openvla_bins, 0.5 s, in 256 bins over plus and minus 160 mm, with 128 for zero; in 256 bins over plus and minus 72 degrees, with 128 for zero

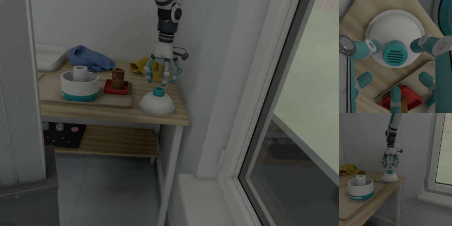R -36 -138 999, -15 88 44, -99 -15 -3, 77, tips 0 -46 146, 44 -14 147, 28 38 147, -27 38 147, -45 -14 146. Base. Camera 454, 15 -88 -44

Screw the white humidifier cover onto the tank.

125 155 142 128 128 128 87 128 138 128 119 131 128 123 120 128 134 119 128 137 131 128 128 128 128
